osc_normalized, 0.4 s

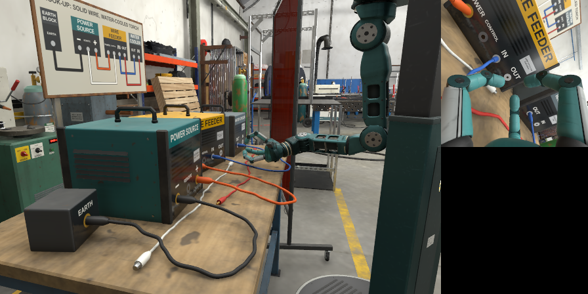R 427 254 89, 79 61 5, 49 -69 53, 37, tips 0 -27 136, 23 13 136, -23 13 137. Base. Camera -474 959 344, 82 -53 -22, -55 -84 -1

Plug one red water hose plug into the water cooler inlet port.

[0.117, -0.300, 0.003, -0.410, -0.387, 0.537, 0.50, 0.000, 0.000, 0.000, 0.000, 0.000, 0.000, 0.000, 0.000, 0.000, 0.000, 0.000, 0.000]
